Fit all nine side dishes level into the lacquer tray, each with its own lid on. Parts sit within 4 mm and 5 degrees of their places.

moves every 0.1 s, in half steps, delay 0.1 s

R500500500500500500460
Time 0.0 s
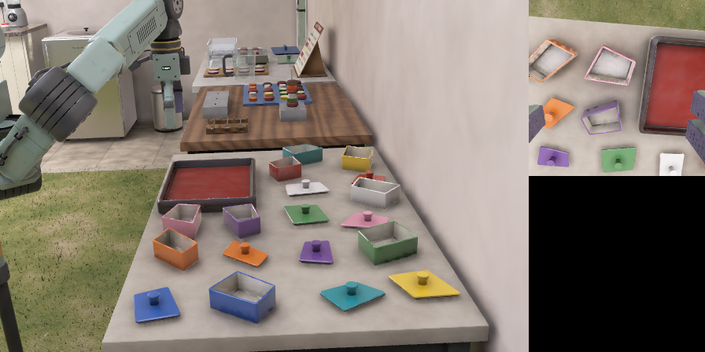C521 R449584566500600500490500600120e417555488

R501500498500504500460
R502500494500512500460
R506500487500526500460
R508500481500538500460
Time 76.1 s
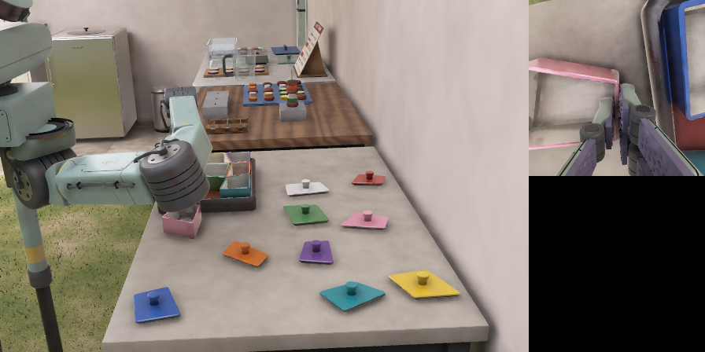C521 R453637575500600500519501598003e461586485

R503436503500524500500
R505436507499538502500
R505446509499550502500
R507458511500560500500
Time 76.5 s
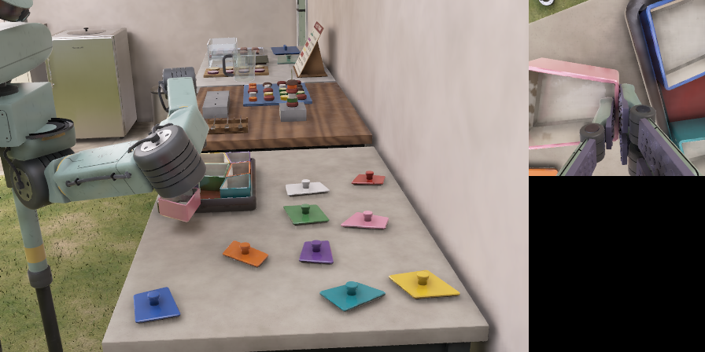C521 R454625575500600500534500594003e460579486

R508468509500564500500
R508476509500568500500
R507482511500568500500e492470509
R507488511500566500500e501488511
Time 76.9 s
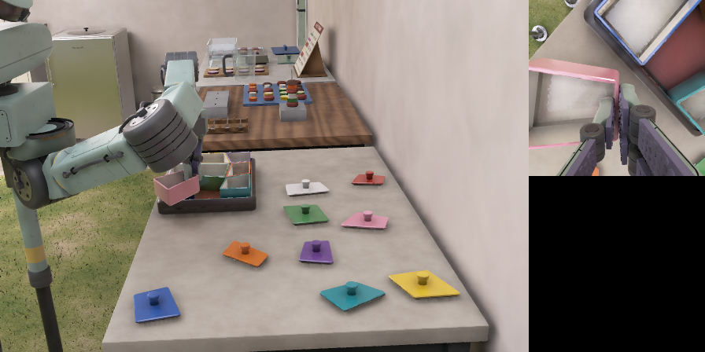C521 R455618577500600500572500569003e456568488

R507490511500568500500e510502513
R507494511500568500500e510502513
R507494511500568500500e504492511
R507496511499566502500e507498511
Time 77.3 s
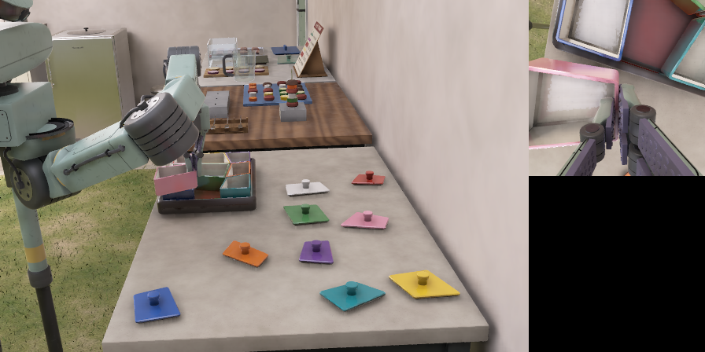C521 R457616580500600500596500527003e457567490

R507498511500568500500e507500511
R507500511500568500500e513510513
R507500511500568500500e505498509
R507500511500566500500e507500511
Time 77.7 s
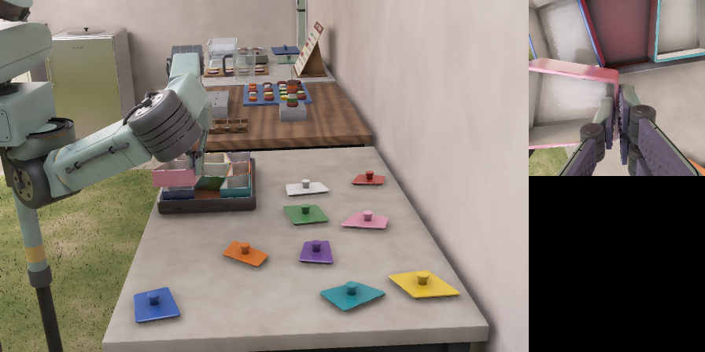C521 R458616582500600500598500479003e459567492

R507498511500568500500e505500509
R507500511500566500500e502494510
R505502509500566500500e507502511
R505502509500568500500e505498509
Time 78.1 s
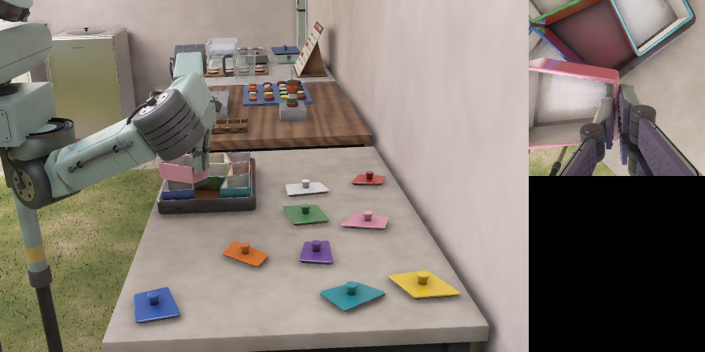C521 R459616584500600500577500436003e460566494

R507502511502566501500e506504508
R508502509502568501500e506506508
R507506511500566500500e504500508
R505508509500556500500e510510510
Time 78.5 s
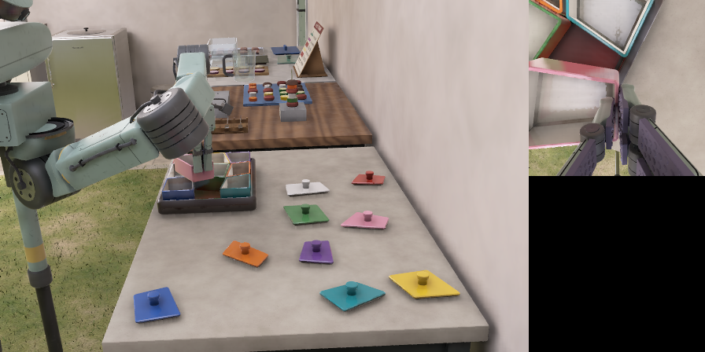C521 R461617586500600500538500408003e461567496

R504510508500548500500e512514507
R503514505502530501500e507512501
R502518501500516500500e501504498
R500512500
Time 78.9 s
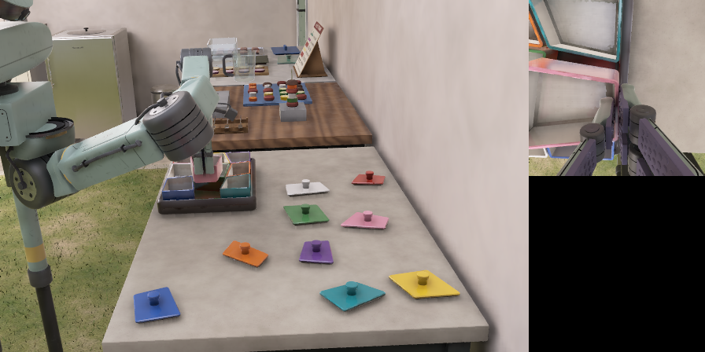C521 R462619588500600500505500400003e463569498

R500504500501502498500
hold
hold
R500508500
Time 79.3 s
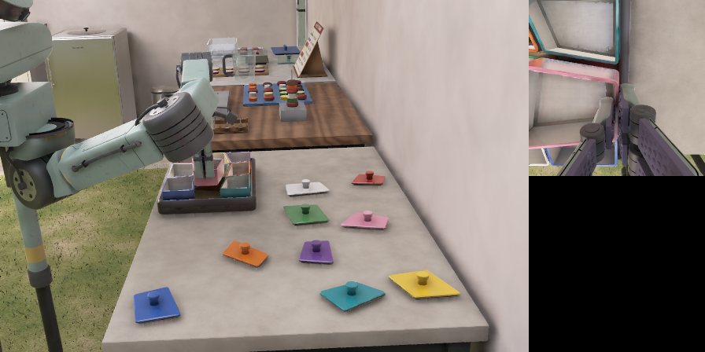C521 R462621588500600500502500400003e463569498

R500516500
R500524500
R500528500
R500538500
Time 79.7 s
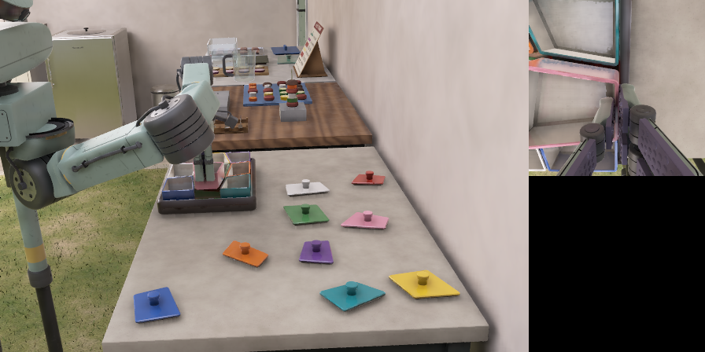C521 R462624588500600500502500400003e463570498

R500544500
R500536500
R498524499
R500512500
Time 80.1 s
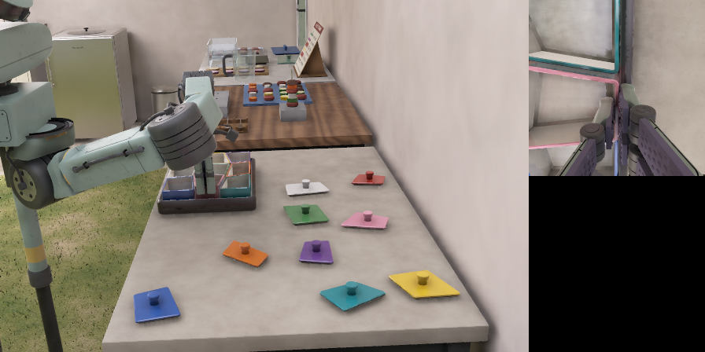C521 R462632588500600500502500400003e464573497

R500504500500500500514
hold
hold
hold
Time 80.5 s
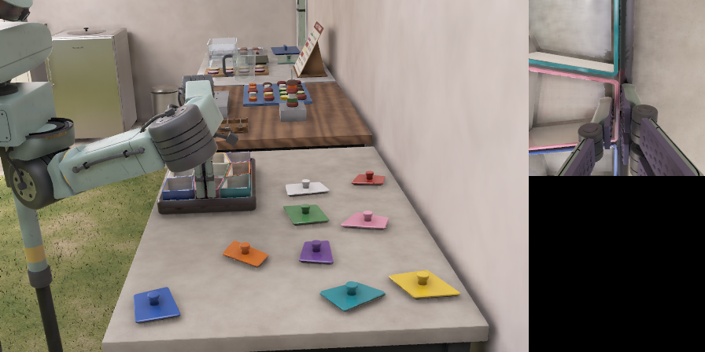C521 R462634588500600500502500400009e465574497

hold
hold
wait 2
R500486500
R500474500
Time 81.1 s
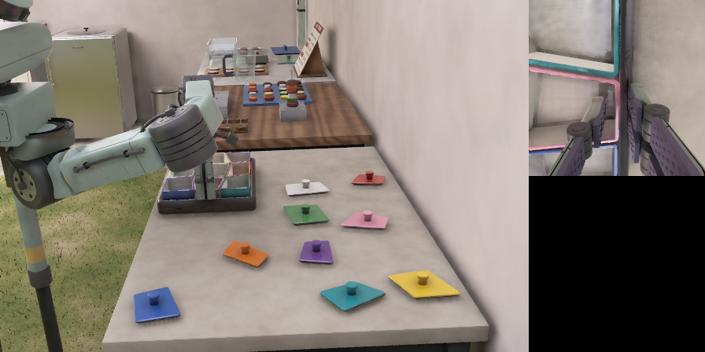C521 R462634588500600500502500400020e465574497

R498466493
R498468480500502500524
R496474458
R492484434500504500500e467512436
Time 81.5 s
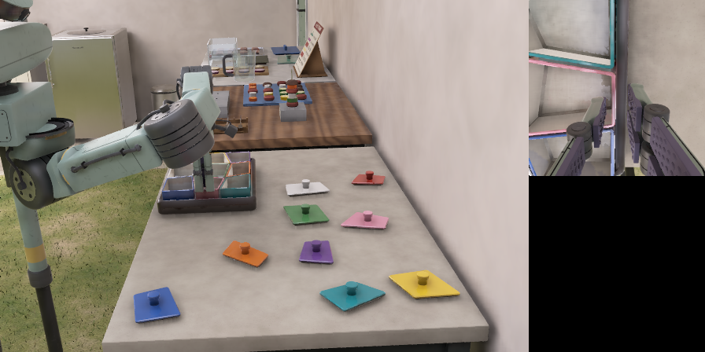C521 R462627586500600500502500400020e463571495

R487490409499504502500
R486494392499506502500
R486496379500506500500
R484498375500506500500
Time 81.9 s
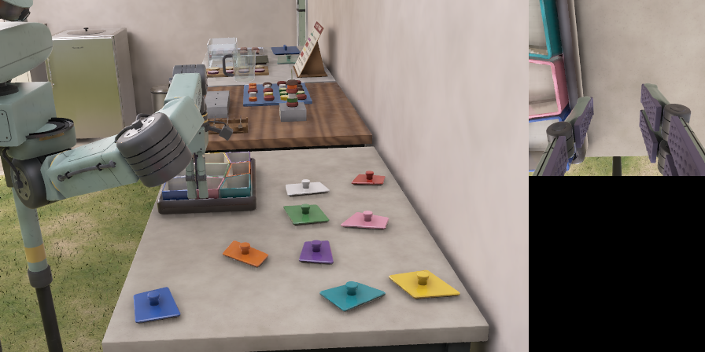C521 R459625569500600500499500400044e453574479

R486498376499506502500e383522400
R484500375499506502500e370516413
R483500377499506502500e355504427
R483500377e348502442
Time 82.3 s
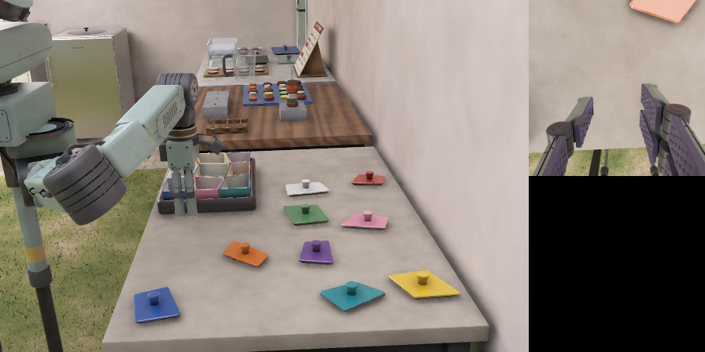C521 R456624543500600501495501400044e429580458

R486500376497506500500e345496458
R484500375497506500500e346494473
R484502375499506502500e352496487
R484502375499506502500e358486502
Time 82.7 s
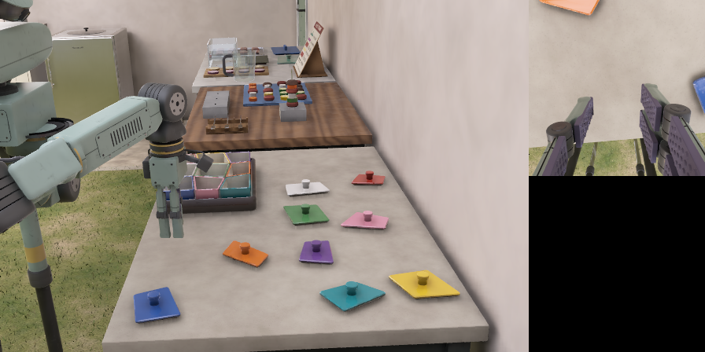C521 R453624518500600501491501400044e397581448

R486504382497506500500e386500506
R486506385497506500500e402500512
R488510402e422494516
R491514420498504499500e446496515
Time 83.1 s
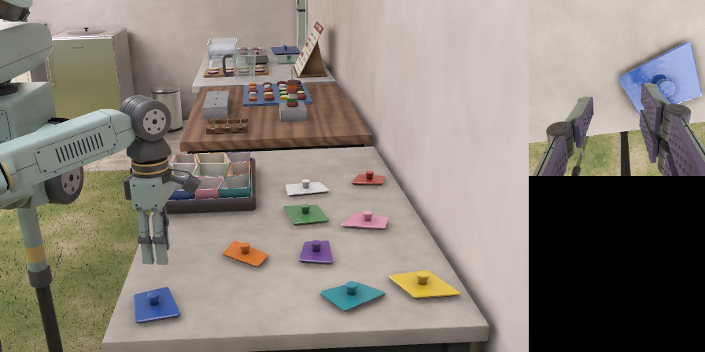C521 R449625493500600501487501401044e372581450

R496518452
R498522477
R499514494
R500506500499500502500
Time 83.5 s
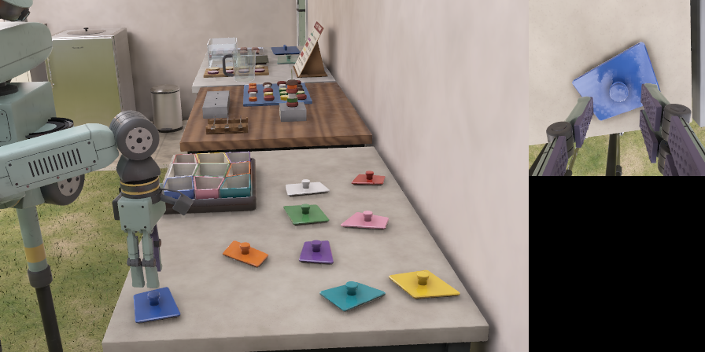C521 R448629481500600501485501401044e363582451

hold
hold
R500510500
R501522498
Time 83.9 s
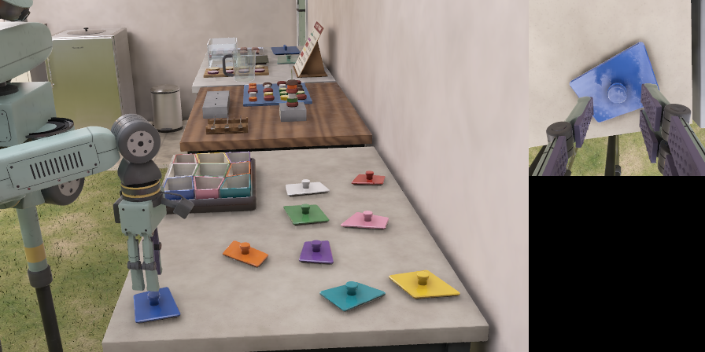C521 R448630481500600500485500401044e364582451

R501536498
R502542501500500500490
R502538501
R500526500500500500460
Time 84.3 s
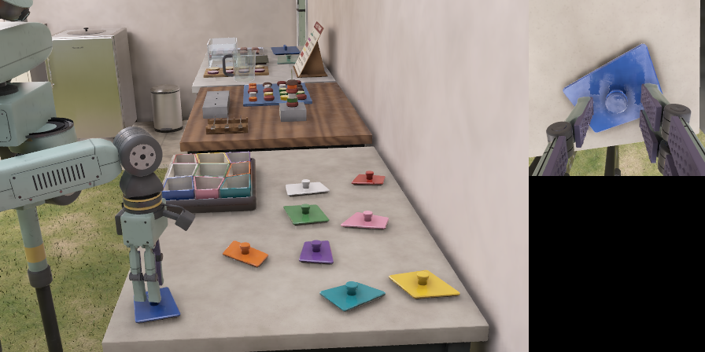C521 R448636481500600500485500401043e364585450

R500514500500500500462
R500506500
hold
hold
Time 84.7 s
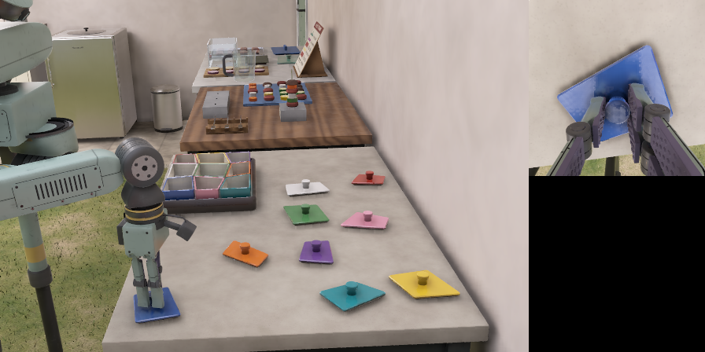C521 R448640481500600500485500401020e364587450

R500488500
R500474503
R500450510
R501432521500502500500
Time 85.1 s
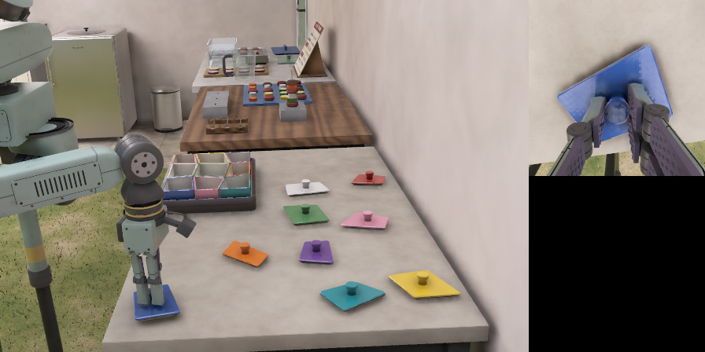C521 R448637481500600500485500401020e364586450

R503426544
R505432569500504500500
R505448595500506500500
R506464609502506501500
